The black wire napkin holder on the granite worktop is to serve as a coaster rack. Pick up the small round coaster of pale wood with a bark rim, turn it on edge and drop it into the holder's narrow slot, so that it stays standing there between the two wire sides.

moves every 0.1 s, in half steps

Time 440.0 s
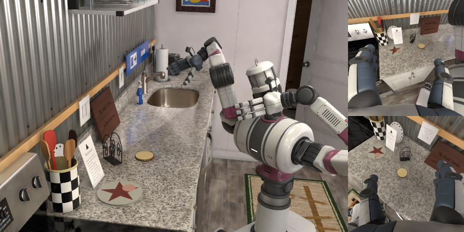C521 R510618717426561471451482585126t500425645i523574647m500574647r477574647e556601657 L572615591415535540545507589126t500576645i523426647m500426647r477426647e671638525

hold
R502494502 L502494502
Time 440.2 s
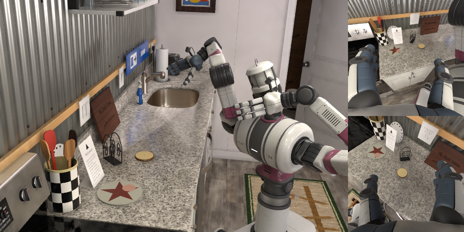C521 R510618717427561471451482585126t500425645i523574647m500574647r477574647e556601657 L572615591416535540545507589126t500576645i523426647m500426647r477426647e671638525

R506482503498500502500e511484505 L506480503498500502500e511482507
R509468505e509474507 L509466505e519464514
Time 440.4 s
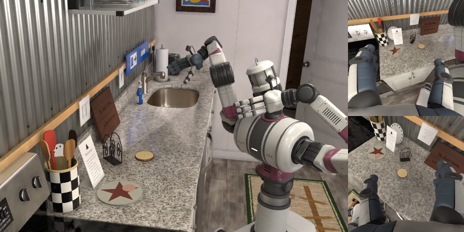C521 R511615718426560470451482585126t500425645i523574647m500574647r477574647e557599658 L572612592415535540545508589126t500576645i523426647m500426647r477426647e671637525

R509458507e511466507 L509456507e524452518
R502454504e503468506 L502452504e518450518
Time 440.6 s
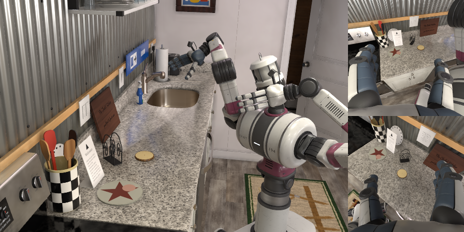C521 R512610719426560470451482585126t500425645i523574647m500574647r477574647e558596659 L573606593415534540545509589126t500576645i523426647m500426647r477426647e674632527

R496452496e502470504 L496454496e514448517
R493454495e498472502 L493456495e511452515
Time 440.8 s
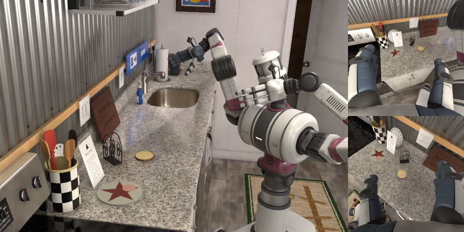C521 R511605718426560470451482585126t500425645i523574647m500574647r477574647e559592659 L573601592415535540545508589126t500576645i523426647m500426647r477426647e675626529

R496458496e498472500 L496458496e511454513
R496468496500500500500e502472498 L496468496e513458511
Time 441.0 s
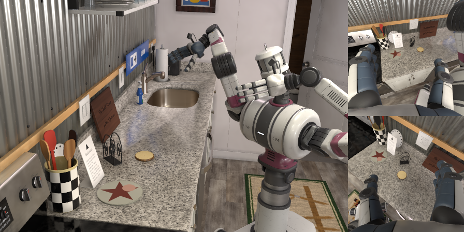C521 R511600718426560470451482585126t500425645i523574647m500574647r477574647e558589659 L573597592415535540545508589126t500576645i523426647m500426647r477426647e676621531

R494480497502500498500e506478495 L493482495502500498500e511470507
R493494495e502490498 L493496495
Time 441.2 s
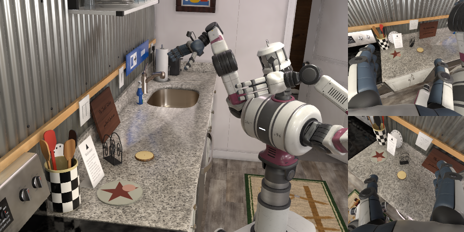C521 R511599718427561471451482585126t500425645i523574647m500574647r477574647e559587659 L572596592416535541546507589126t500576645i523426647m500426647r477426647e678618531

hold
hold
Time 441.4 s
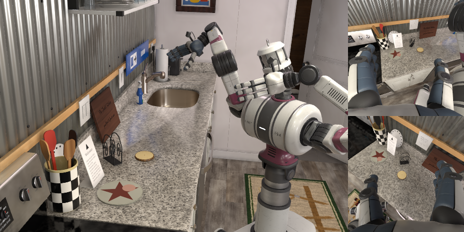C521 R510599717427561471451482585126t500425645i523574647m500574647r477574647e559587658 L571596591416535541546507589126t500576645i523426647m500426647r477426647e678617531

hold
L502498502
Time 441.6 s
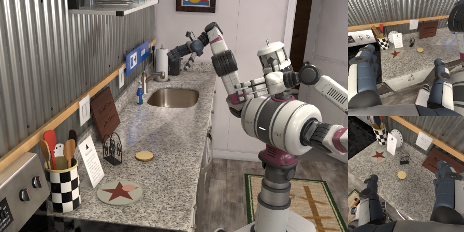C521 R510599717427561471451482585126t500425645i523574647m500574647r477574647e559587659 L572596591416535540546507589126t500576645i523426647m500426647r477426647e678617531

hold
Ri500506498r500506498
Ri500516492r500516492
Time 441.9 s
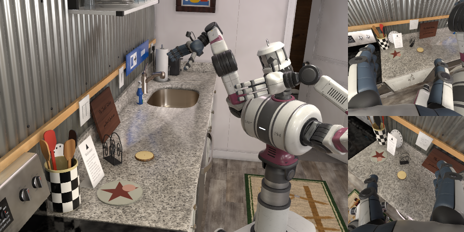C521 R510599717427561471451482585126t500425645i523575646m500574647r477575646e559587659 L571596591416535540546507589126t500576645i523426647m500426647r477426647e678617531

Ri500517491r500517491
Ri500523485r500523485
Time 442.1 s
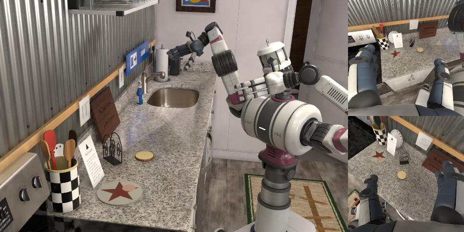C521 R510599717427561471451482585126t500425645i523585641m500574647r477585641e559587659 L572596592416535540546507589126t500576645i523426647m500426647r477426647e678617532

Ri500517488r500517488
hold
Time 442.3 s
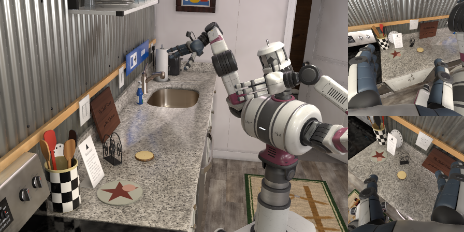C521 R510599717427561471451482585126t500424645i523598633m500574647r477598633e559587659 L571596591416535540546507589126t500576645i523426647m500426647r477426647e678617532

hold
hold
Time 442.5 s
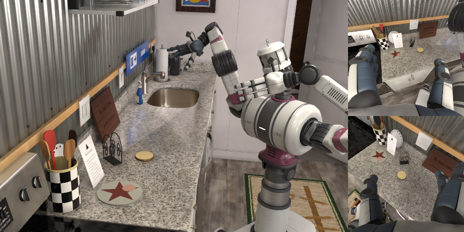C521 R510599717427561471451482585126t500424645i523602630m500574647r477602630e559587659 L572596591416535540546507589126t500576645i523426647m500426647r477426647e678617532

R492512497502498498500
R481526494501496494500
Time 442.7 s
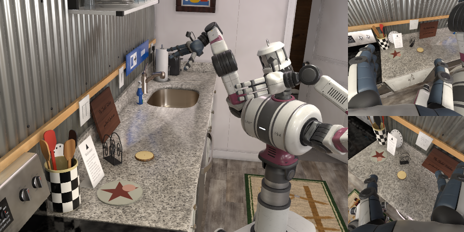C521 R510600717427562471450482585126t500424645i523602630m500574647r477602630e558587658 L572596591416535540546507589126t500576645i523426647m500426647r477426647e678617532

R469546491503496488500e485514493
R459564490505496486500e481520488
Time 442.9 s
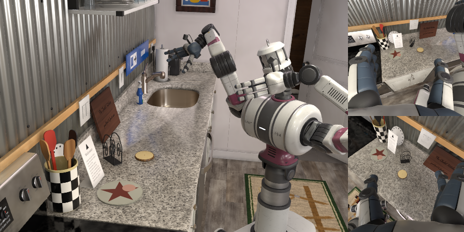C521 R507605716430565470448483584126t500424645i523602630m500574647r477602630e557589658 L572596591416535540546507589126t500576645i523426647m500426647r477426647e678617532

R452584484507494483500e478526484
R450598484506492481500
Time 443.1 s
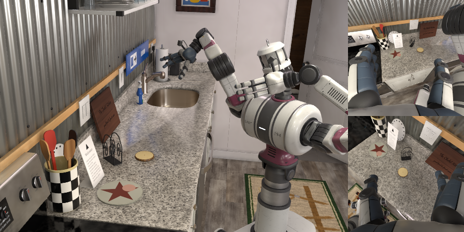C521 R502613715435570470445484582126t500424645i523602630m500574647r477602630e554591656 L572596591416535540546507589126t500576645i523426647m500426647r477426647e678617532

R450606484506492481500
R450608484507494483500
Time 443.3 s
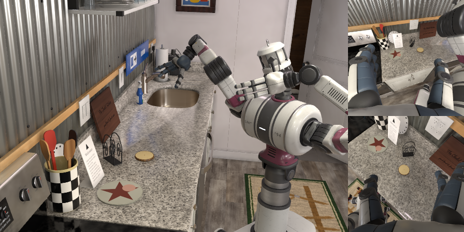C521 R497625713441575470442486580126t500424645i523602630m500574647r477602630e550596655 L572596591416535540546507589126t500576645i523426647m500426647r477426647e678617532

R454610484507494485500
R457610486505494486500
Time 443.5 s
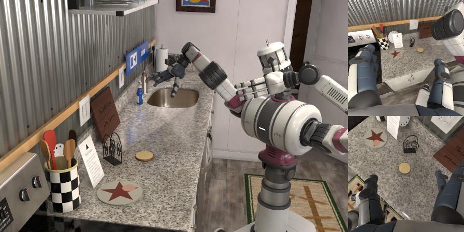C521 R492636711446579470439488578126t500424645i523602630m500574647r477602630e545601653 L572596591416535540546507589126t500576645i523426647m500426647r477426647e678617532

R457610488505494486500e453558492
R459612488505494486500e455562492
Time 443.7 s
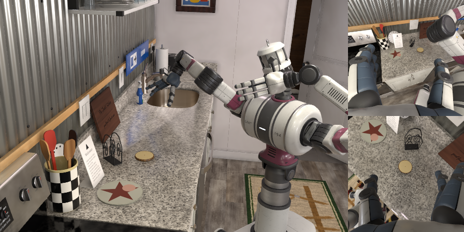C521 R487648710451582470437490577126t500424645i523602630m500574647r477602630e540607652 L572596591416535540546507589126t500576645i523426647m500426647r477426647e678617532

R461614488505494486500e459564492
R463612487505494486500e461564495
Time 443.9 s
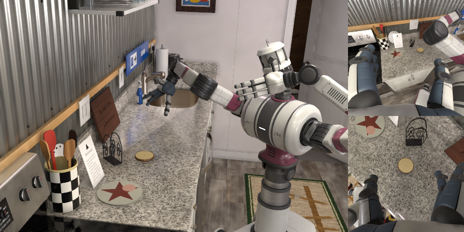C521 R483661708456585470434493575126t500424645i523602630m500574647r477602630e536614651 L571596591416535540546507589126t500576645i523426647m500426647r477426647e678617532

R465612487505494488500e466566497
R467612489503494488500e468566499 L500500500
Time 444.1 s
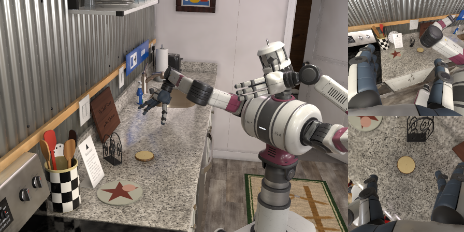C521 R479672707462588471432495573126t500424645i523602630m500574647r477602630e532621651 L572596592416535540546507589126t500576645i523426647m500426647r477426647e678617532

R471604491503494488500
R475590492503496490500
